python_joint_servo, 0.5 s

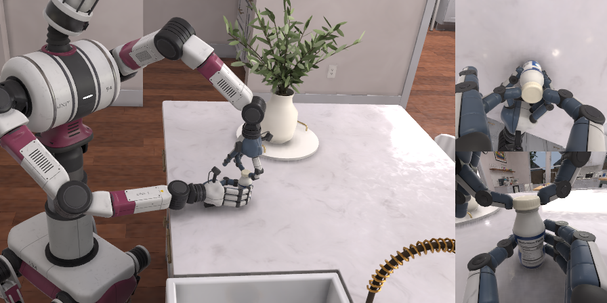R joints 48 -5 106 64 148 -3 165, 578 292 45, 49 87 -9, 87 -49 0, 36, tips 0 -29 145, 23 27 147, 0 25 147, -23 26 147. L joints 128 -10 -23 85 32 -50 135, 578 298 99, 0 0 -100, 96 -29 0, 29, tips 0 26 129, 23 -87 141, 0 -21 130, -23 -87 141. Torso joints 270. Camera 1357 -950 1032, -49 71 -50, 79 60 8
right.servo_j([0.832, -0.085, 1.853, 1.110, 2.586, -0.055, 2.881])
right.gripper.move(0.036)
right.move_thumb(0.000, -0.029, 0.145)
right.move_index(0.023, 0.027, 0.147)
right.move_middle(0.000, 0.025, 0.147)
right.move_ring(-0.023, 0.026, 0.147)
left.servo_j([2.229, -0.182, -0.394, 1.487, 0.562, -0.870, 2.359])
left.gripper.move(0.029)
left.move_thumb(0.000, 0.026, 0.129)
left.move_index(0.023, -0.087, 0.141)
left.move_middle(0.000, -0.021, 0.130)
left.move_ring(-0.023, -0.087, 0.141)
torso.move(0.270)

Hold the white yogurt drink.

right.servo_j([0.831, -0.086, 1.854, 1.107, 2.586, -0.053, 2.881])
right.gripper.move(0.021)
right.move_thumb(0.000, -0.022, 0.143)
right.move_index(0.023, 0.023, 0.146)
right.move_middle(0.000, 0.022, 0.146)
right.move_ring(-0.023, 0.023, 0.146)
left.servo_j([2.264, -0.059, -0.240, 1.481, 0.306, -0.809, 1.694])
left.gripper.move(0.013)
left.move_thumb(0.000, 0.017, 0.126)
left.move_index(0.023, -0.082, 0.144)
left.move_middle(0.000, -0.007, 0.124)
left.move_ring(-0.023, -0.083, 0.143)
